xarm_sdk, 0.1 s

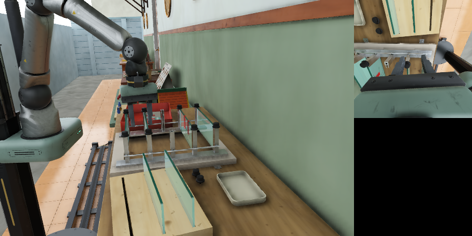R 490 -216 993, 1 0 -100, -96 -28 -1, 44. Base. Camera 624 -1026 1253, -2 95 -30, 100 1 -4
arm.set_servo_cartesian([490.4, -216.3, 993.1, -179.5, 0.1, -73.8])
arm.set_gripper_position(343)
base.move(0.0, 0.0, 0.0)

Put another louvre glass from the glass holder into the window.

arm.set_servo_cartesian([493.9, -258.1, 990.1, -179.8, -0.1, -74.0])
base.move(0.1, 0.0, 0.0)
